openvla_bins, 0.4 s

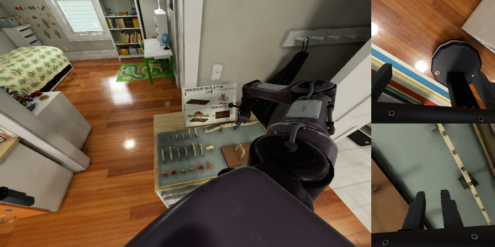R 354 7 841, 0 67 74, 27 -72 64, 20. L -448 227 289, 0 67 74, 77 -48 43, 110. Base. Head -40 48. Camera 1587, 0 -67 -75

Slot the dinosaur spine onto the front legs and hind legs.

130 107 151 127 92 89 47 128 128 128 128 128 128 255 128 128 128 128 128
